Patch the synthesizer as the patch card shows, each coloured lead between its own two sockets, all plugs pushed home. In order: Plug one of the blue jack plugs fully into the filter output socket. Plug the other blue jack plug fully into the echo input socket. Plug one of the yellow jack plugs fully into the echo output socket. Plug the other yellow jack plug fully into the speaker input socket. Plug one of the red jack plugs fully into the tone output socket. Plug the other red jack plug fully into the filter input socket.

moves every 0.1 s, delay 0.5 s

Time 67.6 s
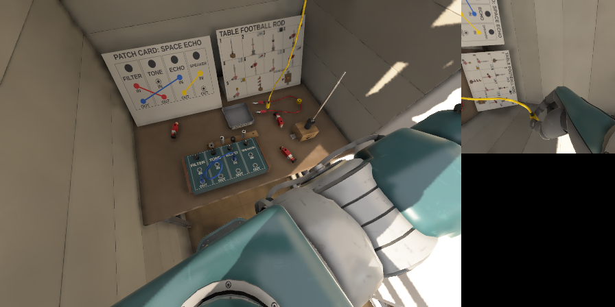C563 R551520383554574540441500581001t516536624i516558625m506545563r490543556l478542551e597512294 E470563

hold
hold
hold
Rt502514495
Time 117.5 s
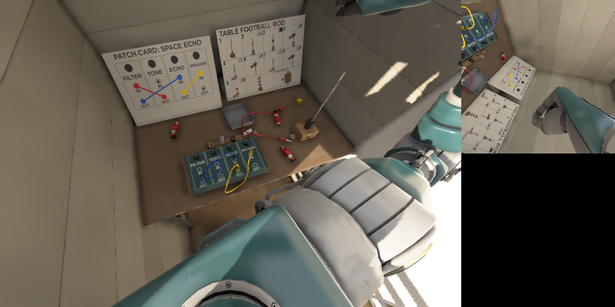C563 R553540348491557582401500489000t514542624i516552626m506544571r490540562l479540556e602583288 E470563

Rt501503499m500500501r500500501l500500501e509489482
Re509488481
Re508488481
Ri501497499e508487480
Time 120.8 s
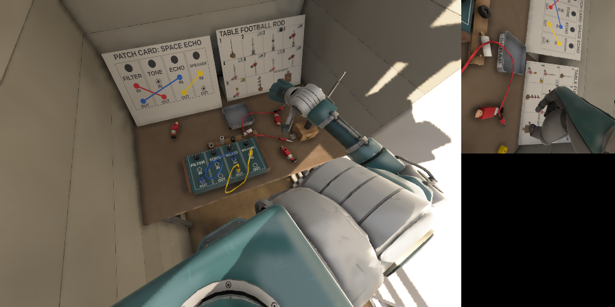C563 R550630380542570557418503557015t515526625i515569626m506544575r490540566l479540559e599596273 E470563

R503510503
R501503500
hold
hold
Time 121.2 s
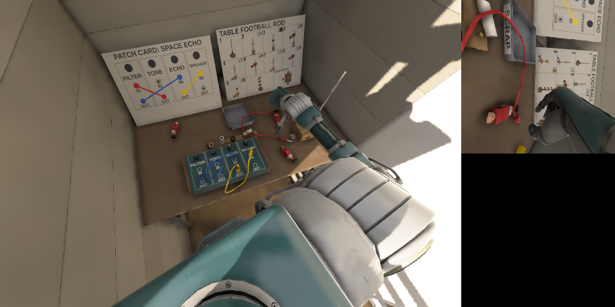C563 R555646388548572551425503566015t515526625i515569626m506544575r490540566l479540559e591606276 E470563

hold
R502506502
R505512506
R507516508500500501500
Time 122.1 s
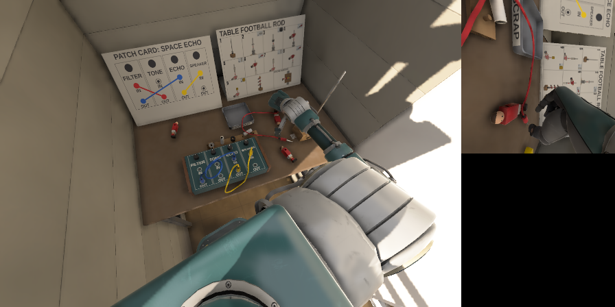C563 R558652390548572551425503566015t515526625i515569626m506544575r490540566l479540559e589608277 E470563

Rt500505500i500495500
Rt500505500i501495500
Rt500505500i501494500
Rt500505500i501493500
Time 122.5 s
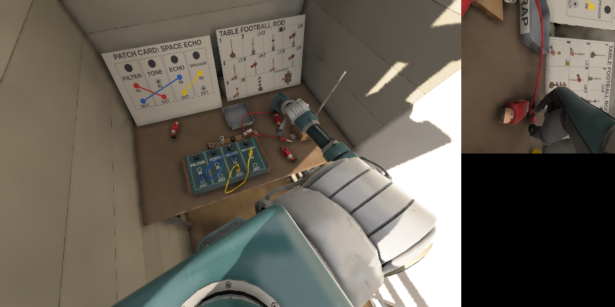C563 R560659393547572551425502566014t515527625i515568626m506544574r490540566l479540559e587608279 E470563

Rt500505500i501491500
Rt501505498i502491497m500500499r500500499
Rt501514494i503483493m500500497r500500497l500500498
Rt503522491i505476489
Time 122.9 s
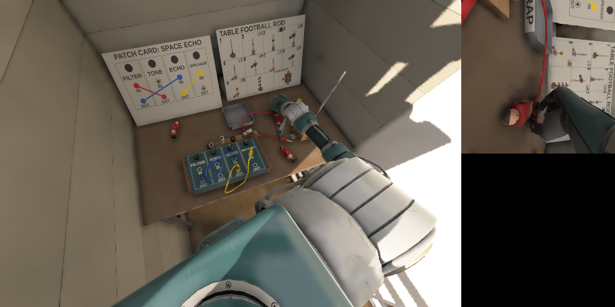C563 R560660394546572552424502565006t515533625i515564626m506544575r490540566l479540559e587608279 E470563

R501499498t503523490i505475489m500500497r500500497l500500497
R500495498m500500497r500500497
R499490497t502522491m500500497l501500498
R497485496t501514495i503482493m500500497r499500497l501501498
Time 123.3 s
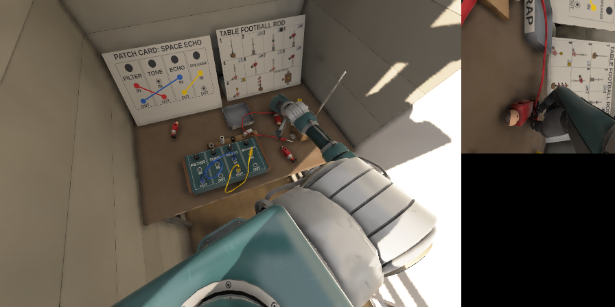C563 R560660394546572552424502565002t515536625i515561627m506544574r491540566l479540559e587608279 E470563

R497482495t500509497i502487496m500500497l500501498
R497481495t501509497m500500497r500500497l500500498
R498487496t501510497m500500497r500501497l500500498
R499494498m500500497l500501498
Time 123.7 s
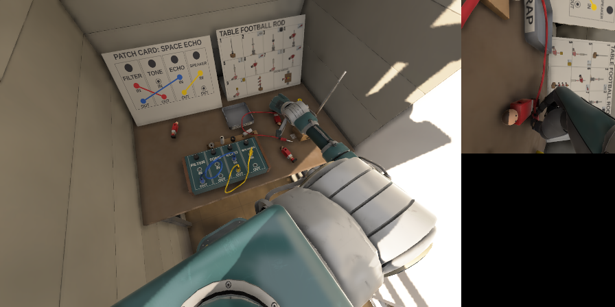C563 R561660393547572551424502565000t515537624i515560626m507544571r491540562l479540556e587608279 E470563

hold
R499499499i502488496m500501498r500501499l500501499
hold
R497496496t501512496i502487496r500501499l500500499
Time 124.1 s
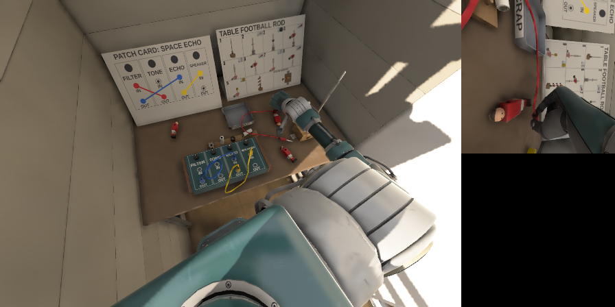C563 R559653392547572551424502565001t515536624i515560626m507544567r490540559l479540554e590606279 E470563

R494489493r499501499l500500499
R488480489499500501500
R483471485498500502500r500501499
R479463482496498504500
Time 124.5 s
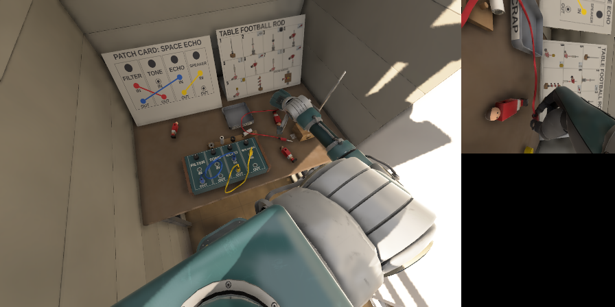C563 R559652392547572551424502565002t515536624i515560626m507545563r490541557l478542552e590606279 E470563

R476458479494496505500
R474455477492494507500t502513496i503485495e514479508
R472455476490493508500t502516495i503483494
R473457475488492509500t502518493i503480492
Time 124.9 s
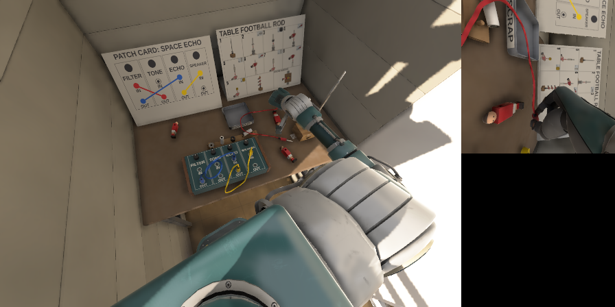C563 R556647389546573551424502565002t515536624i515560626m507545563r490542556l478542551e591605278 E470563

R474460475486491509500t502520492i503478491
R476464473485490509500t503523491i505475490
R477468472485490509500t503525489i505473488
R477473469485491509500
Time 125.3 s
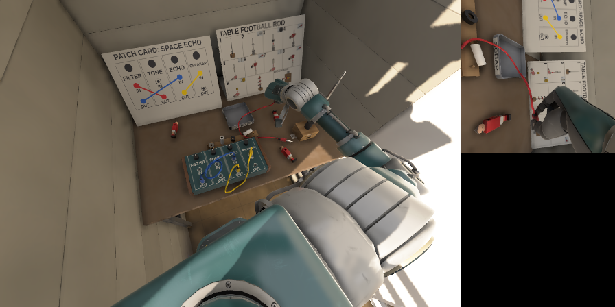C563 R546631381537581546420502561001t516536624i516560626m507545563r490543555l478542551e595599279 E470563

R478478467484492508500
R479483463483492508500
R479487461483493508500
R479492458482494508500
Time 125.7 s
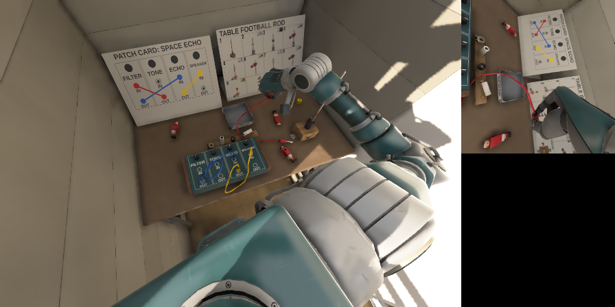C563 R535616370521592533413502550001t516537624i515559626m507545563r490543555l478542551e600590285 E470563

R480496457482495507500
R480501457482496507500
R481505458482497506500
R481509460481499506500t502521492i503476490
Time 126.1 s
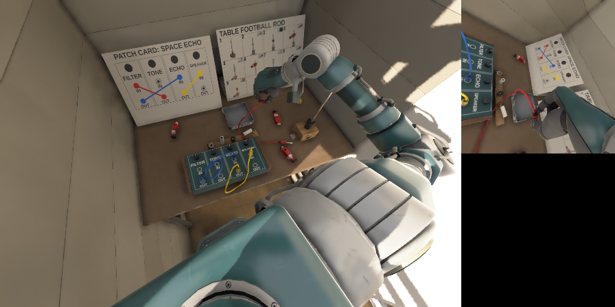C563 R526608356507599514408501539000t516537624i517560626m507545563r490543555l478542551e601585288 E470563

R481513463481500506500t502513496i502483494m500500499
R480517466481501507500t501510497i500486495
R479520468482502507500t503511497
R476524469482502507500t503512496i501487495
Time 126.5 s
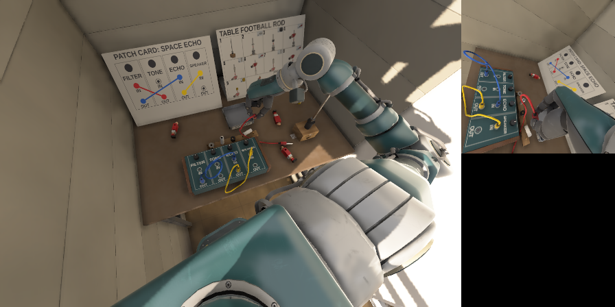C563 R517607338497599490406501533000t516537624i517560626m507545563r490543555l478542551e600586288 E470563

R472529469483502506500
R471531472485503506500
R472529476488502505500t501515495i502484495
R476524481492502503500t501517494i503482494
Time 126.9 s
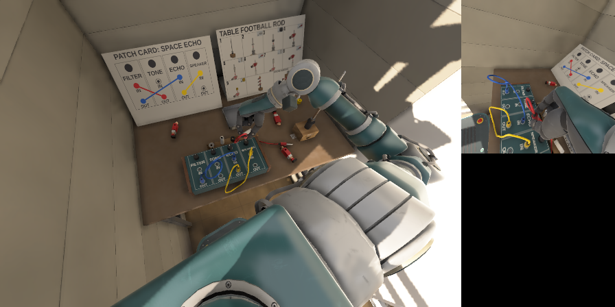C563 R509613323489593464406501533001t515536624i516560626m507545562r490543555l478542551e599591286 E470563

R480519485495501502500t501519493i504479492
R484515488496501502500t501522491i505475489
R486513490t500515495i502482494
R490509493499500501500t499512496i501486495
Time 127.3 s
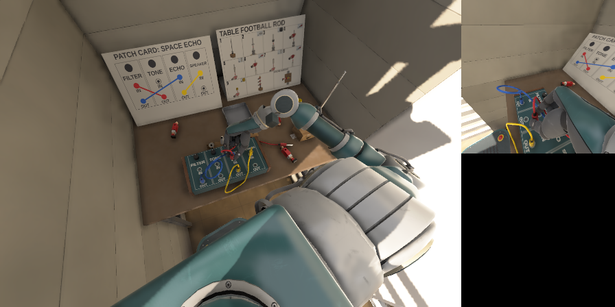C563 R498624310479581445407501536001t517536624i516560626m507545562r490543555l478542551e595599281 E470563

R495504496
R499501499500500500500i503485495
hold
hold
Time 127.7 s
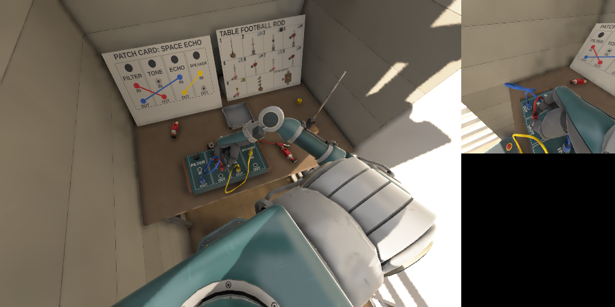C563 R490631305476575439407501537001t517536624i516559626m507545562r490543555l478542551e590606279 E470563

hold
hold
R500503499502500498500
R500506499505500497500
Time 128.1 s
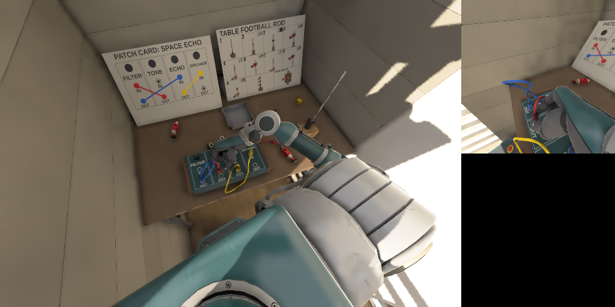C563 R488633303476575438407501537001t516536624i516560626m507545562r490543555l478542551e588608278 E470563

R500509499505500497500
R500509499504500498500
R500509499
R500508499
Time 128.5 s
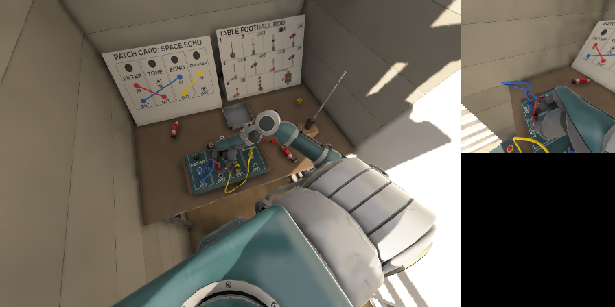C563 R488633304476575438407501537001t516536624i517560626m507545562r490543555l478542551e588608278 E470563

hold
R500502499
hold
hold
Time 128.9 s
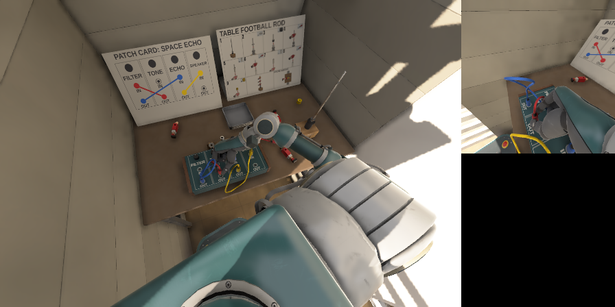C563 R489637304479579443407502537001t516536624i517560626m507545562r490543555l478542551e589608278 E470563

hold
hold
R499503499t501514495i502483494m500500501
R499506499t501516495i502482493
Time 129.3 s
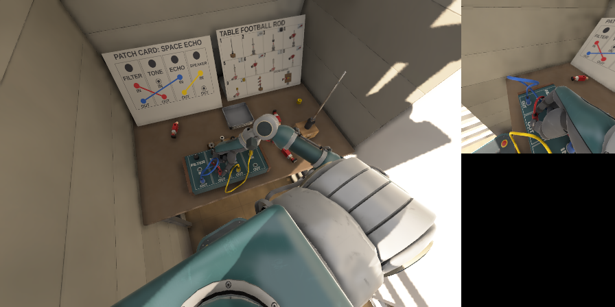C563 R489639304479579443407502537001t516536624i517560626m507545562r490543555l478542551e588608277 E470563

R499508499i502481493
R500509499
R500510499t501520493i504478492
R500510499t501523491i505475490
Rt502526489i505472487
Rt502530487i506469485
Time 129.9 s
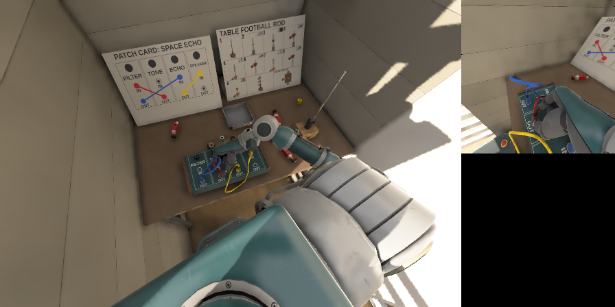C563 R489640304479579443407502537001t516536624i516559626m507545563r490543555l478542551e588608277 E470563

Rt502533484i507467482
Rt502534483i507465481
R500505498
R500503499t502531486i506469484r500500501l500500501
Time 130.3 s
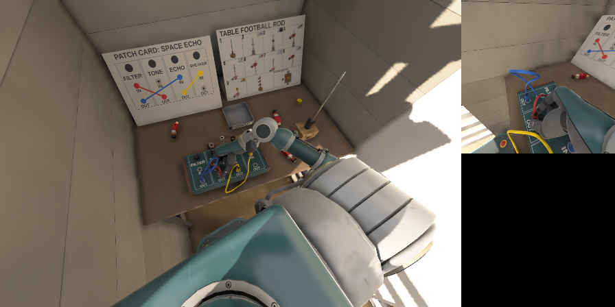C563 R489643304478579443407501537001t517536625i516559626m507545563r490543555l478542551e588609276 E470563

R499500499t500517493i503482492m499501503r500498503
R499499499t498500499i500499498m500497507r500498506l501498505
Rt498494500i499505500m500498510r500498509l501497508
R500494498499500501500t498493500i499506500m500499507l500498508
R499485497497500503500i499505500m500501504l500499506e501500498
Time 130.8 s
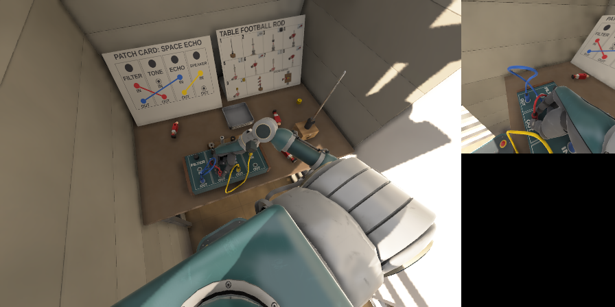C563 R489643304478579443407501537000t517536624i516558626m507545563r490543555l478542551e588609276 E470563

R499484497496500504500t499498500i499502500l500500504
R499490498i500499500r500500501
Rt500501500i500499500
Rl500500499
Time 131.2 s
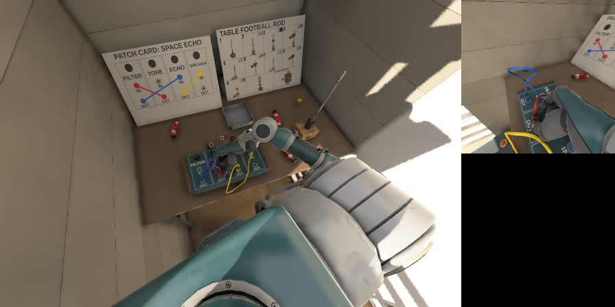C563 R489642304479579443407502537005t516532624i516562626m507543571r490540563l479539557e588609276 E470563

Rt500503500i500497500l500500498
Rt500505500i500494500
Rt500505500i501494500
Rt500505500i501494500
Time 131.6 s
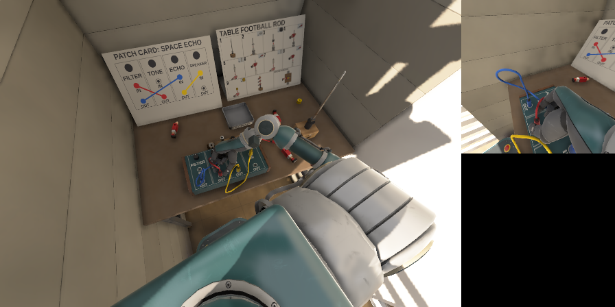C563 R489637303476576440407500537010t515529624i515564626m507544574r490540566l479539562e588609276 E470563

Rt500505500i501494500
Rt500505500i501494500
Rt500505500i500495499
Rt501504499i501494498
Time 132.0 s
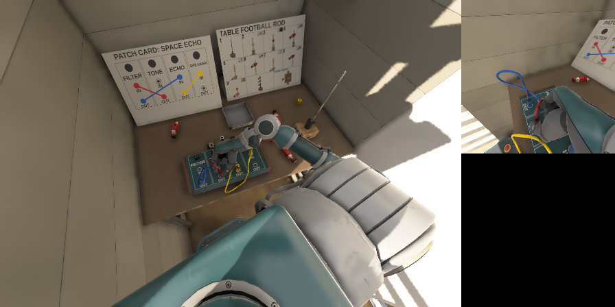C563 R489637303476576440407500537004t515533624i515560626m507544574r490540566l479539560e588609276 E470563

Rt501511496i502487495m500500498r500500498l500501498
Rt502518494i504480493m500500497r500500497l501500497
Rt502520492i504478491m500500497l501500497
Rm500500497r500500497l501500497
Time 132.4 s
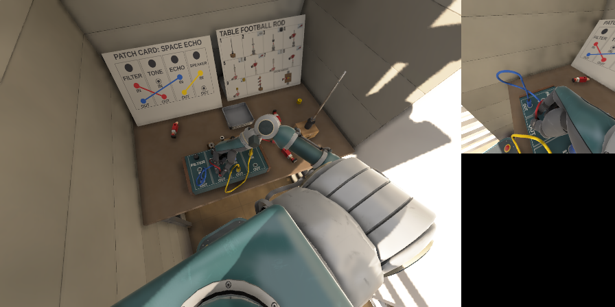C563 R489637303476576440407500537000t515537625i516555627m507544574r490540566l479539560e588609276 E470563

Rt502520492m500500497r500500497
Rm500500497r500500497l500500498
Rm500500497r500500497l500500498
hold
Rm500500497r500501497l500501498
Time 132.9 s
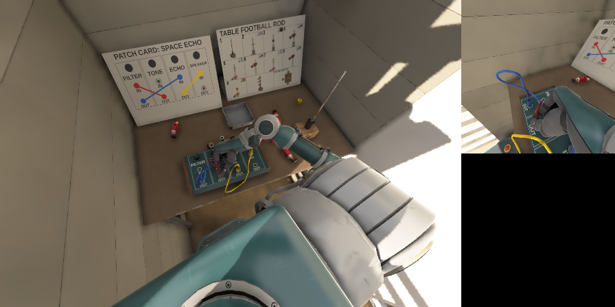C563 R489637303476576440407500537000t515539625i516552626m507544571r490540564l479539557e588609276 E470563

hold
R500501500
Rm500501498r499501499l500501499
hold
Rt502522491i504478490r499501499l500501499
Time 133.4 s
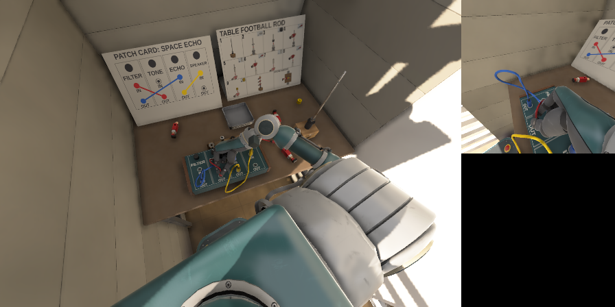C563 R489637303476576440407500537000t515539625i516552626m507544566r491540559l479540553e588609276 E470563

Rr500501499
hold
R500503499r500501499
R500507499
R500512499
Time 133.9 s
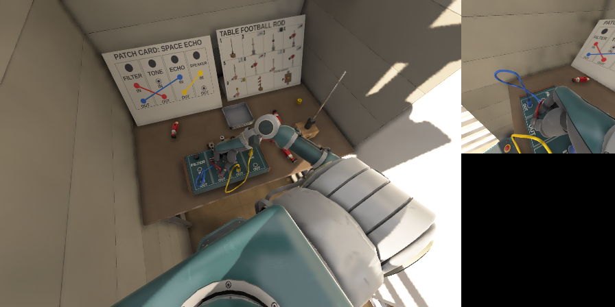C563 R489637303476576440407500537000t515539625i517552626m507545563r490542556l478542551e588609276 E470563

R500516499
R500517501
R501520503
R502519503
R502513503
Rt497518493
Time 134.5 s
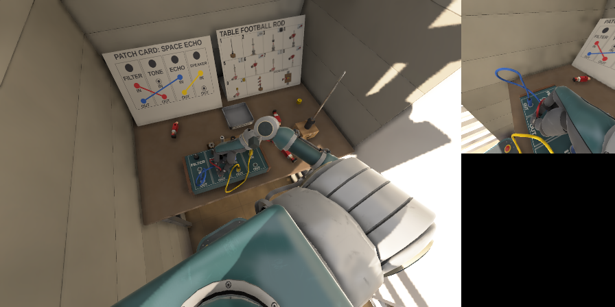C563 R488639303475576440407499537000t518542624i518548625m507545563r490543556l478542551e588610276 E470563

hold
hold
R501505502t497518492i502483492
R499500500t496511495i501491496m500499502r500499502l500499501
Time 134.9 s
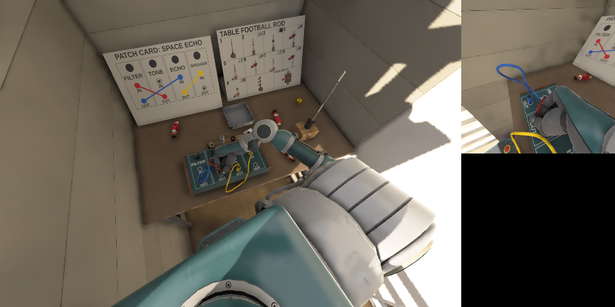C563 R488642303475576440407499537000t520543623i518548624m507545563r490543556l478542551e587611276 E470563

R499499500t495496499i499506500m500499506r500498506l501498506
Rt495486500i498516500m499499510l501498505
Rt496485501i497518500m499500509l500499504
R499500500t497487501i497516500r500500502l500499503
Rt498495500i498506500m500500502r500500502l500500504
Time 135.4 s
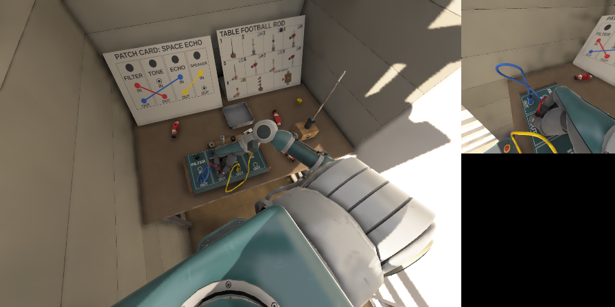C563 R488642303476576440407499537000t521542624i518549625m507545563r490543556l478542551e587610275 E470563

R499499499t499499500i499502500r500500502l500500504
R501494503r500500502l500500505
R503488508r500500502
R504484512r500500502
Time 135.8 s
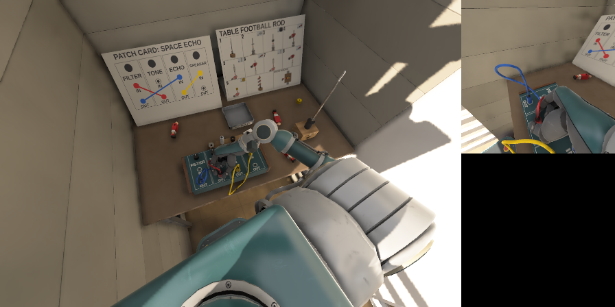C563 R488642302476577440407500537010t516529624i516565625m506544573r490541562l479539556e587610275 E470563

R506482515501500499500i500500501l501500501
R510476519502501499500i500499501
R514471525505502498500i500498500l500500499
R520469529509505496500l500501497
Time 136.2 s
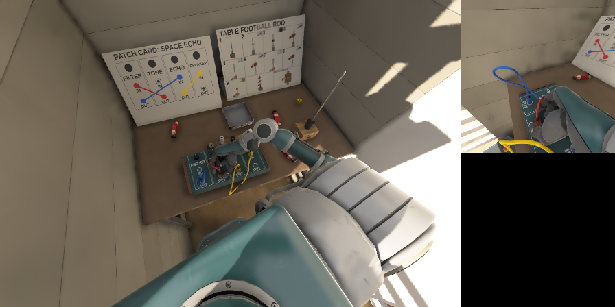C563 R488640303476576440407500537014t515527624i515568625m506544574r490541565l479539561e587610275 E470563

R525471531513508494500e517478505
R528478529515510492500l500500498e517480497
R528486525515510491500
R528493523515511491500
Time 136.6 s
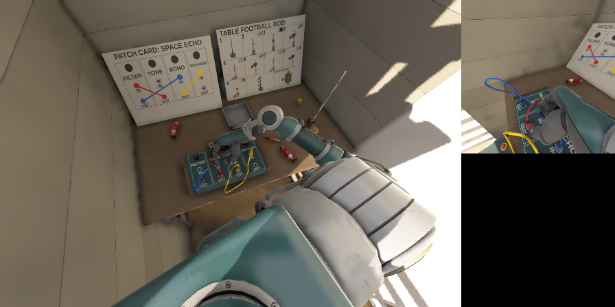C563 R492632311476578442408500538014t515527624i515568626m506544574r490541566l479539563e589607280 E470563

R528498522514511491500
R530504520513512490500
R531509519513512490500
R530513518512513489500
